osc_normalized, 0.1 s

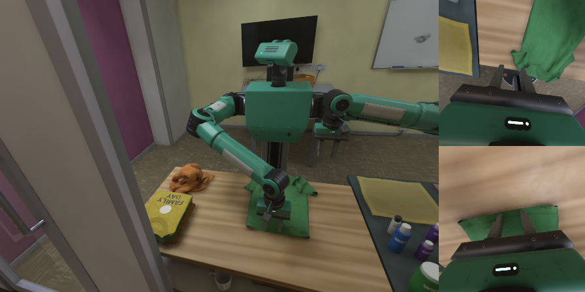R 639 29 821, -1 1 -100, 0 -100 -1, 39. L 423 206 1023, 0 0 -100, 0 -100 0, 36. Base. Camera 1183 34 1458, -83 -28 -48, -28 96 -7

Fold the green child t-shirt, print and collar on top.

[0.000, 0.000, -0.007, 0.000, 0.000, 0.000, 0.29, 0.000, 0.000, 0.000, 0.000, 0.000, 0.000, 0.35, 0.000, 0.000, 0.000]
